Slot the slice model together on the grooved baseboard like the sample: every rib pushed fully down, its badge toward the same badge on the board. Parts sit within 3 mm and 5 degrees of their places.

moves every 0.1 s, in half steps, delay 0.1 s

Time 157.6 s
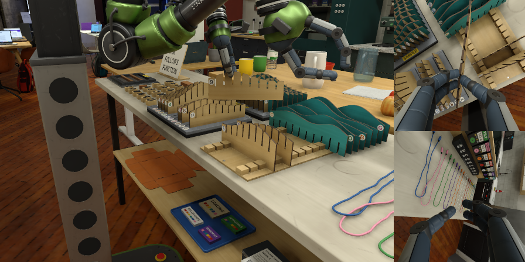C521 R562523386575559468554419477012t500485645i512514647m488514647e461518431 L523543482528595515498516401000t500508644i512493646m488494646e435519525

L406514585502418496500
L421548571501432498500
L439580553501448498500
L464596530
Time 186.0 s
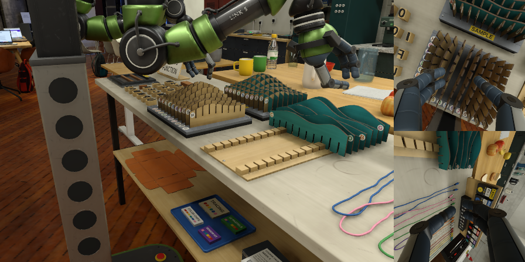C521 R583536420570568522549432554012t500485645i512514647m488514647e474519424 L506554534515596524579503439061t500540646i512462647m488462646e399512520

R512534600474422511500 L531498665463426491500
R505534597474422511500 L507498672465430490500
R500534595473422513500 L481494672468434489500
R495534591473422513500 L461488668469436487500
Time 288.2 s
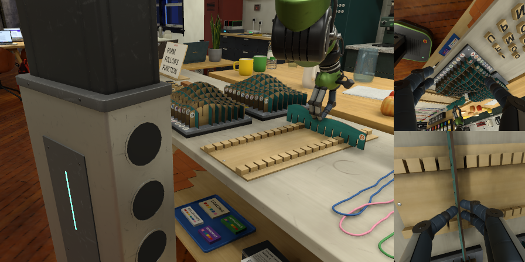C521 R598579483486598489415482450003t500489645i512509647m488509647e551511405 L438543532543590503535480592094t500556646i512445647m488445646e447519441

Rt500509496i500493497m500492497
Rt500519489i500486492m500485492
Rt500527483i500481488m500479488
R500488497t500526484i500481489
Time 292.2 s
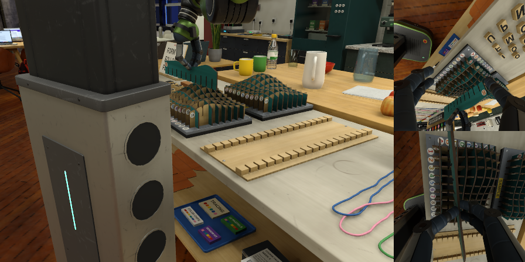C521 R493544515512598514578481559000t500492644i512507646m488506646e519494433 L437543532543590503535480592094t500556646i512445647m488445646e447519441

R486552501
R497540500
R500526497
R500514497
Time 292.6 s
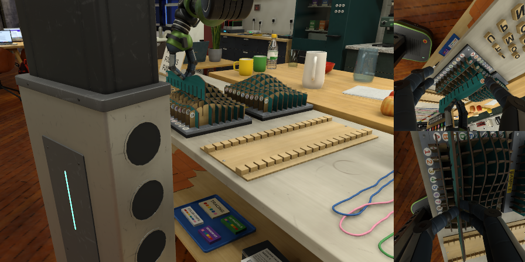C521 R489553515514598510585483550000t500492644i512507646m488506646e517492434 L438543532543590503535480592094t500556646i512445647m488445646e447519441

hold
hold
hold
hold
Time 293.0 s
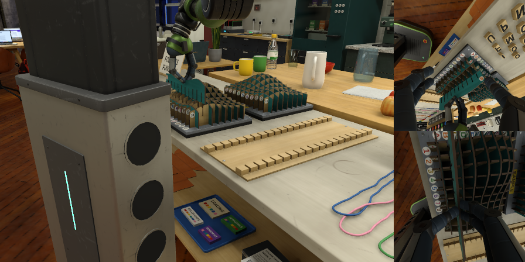C521 R489555516514598510585483550000t500492644i512507646m488506646e517492434 L438543532543590503535480592094t500556646i512445647m488445646e447519441

R500502497
R502506499499498498500
R502514499
R500518497
R499526496t500522488i500479488m500478488
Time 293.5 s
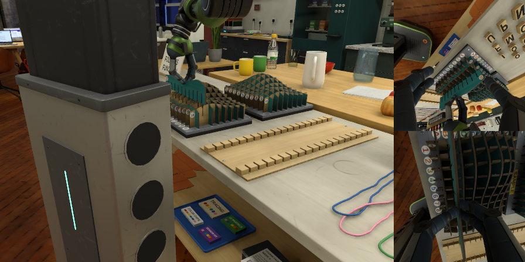C521 R489557516515598510585482550000t500492644i512507646m488506646e517491435 L438543532543590503535480592094t500556646i512445647m488445646e447519441

R499530496
R500532497
R500534497
R500534497
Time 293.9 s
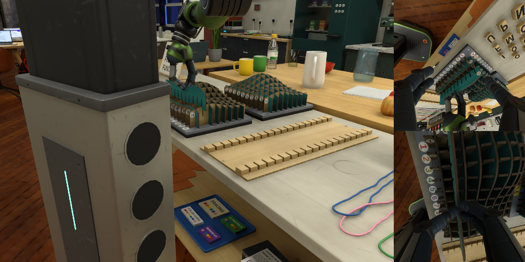C521 R489562516515598510584482551000t500492644i512506646m488506646e516490436 L438543532543590503535480592094t500556646i512445647m488445646e447519441

R500534497
R500528497
R500520497
R500510497
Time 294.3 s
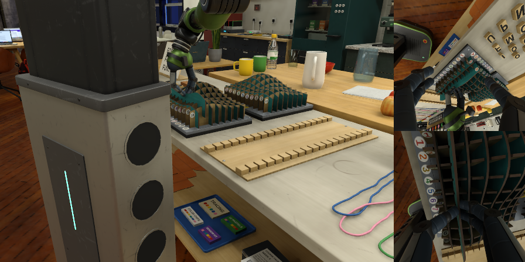C521 R489567516515598510584482551000t500492644i512506646m488506646e516489437 L438543532543590503535480592094t500556646i512445647m488445646e447519441

hold
hold
hold
R502508496
R502516496t500517492i500484492m500483492
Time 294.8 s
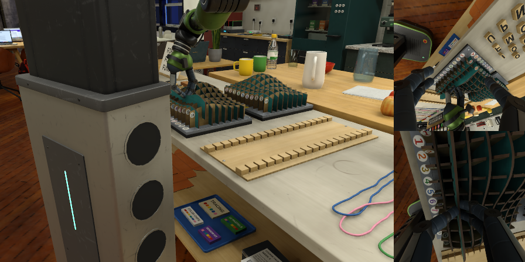C521 R489569516515598510585482551000t500492644i512506646m488506646e516488438 L438543532543590503535480592094t500556646i512445647m488445646e447519441

R502516496t500506498i500494498m500494498
Rt500499500i500501500m500501500
Rt500498500i500502500m500502500
Rt500497499i500503499m500503499
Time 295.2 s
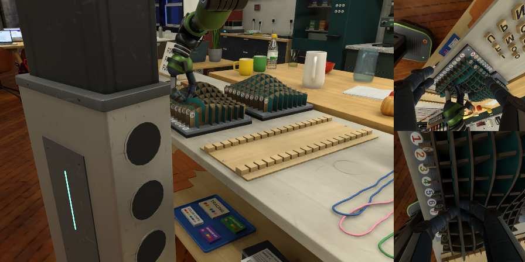C521 R489571516515598510584482551001t500490645i512508646m488508647e516487439 L438543532543590503535480592094t500556646i512445647m488445646e447519441

Ri500503499m500503499
R499498496i500502500
Rt500499501i500503501m500504501
Rt500499501i500503501
Rt500498502m500503501
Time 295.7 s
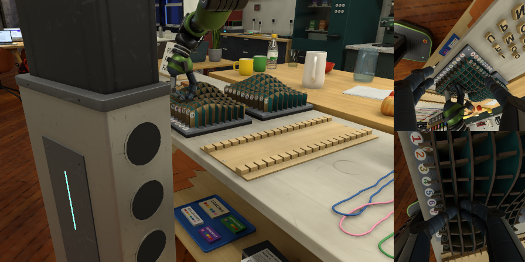C521 R489571516515598510584482551008t500487644i512511646m488512646e516487439 L438543532543590503535480592094t500556646i512445647m488445646e447519441

hold
Ri500501500
Ri500501500
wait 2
R494498492
R485500489
R483502486
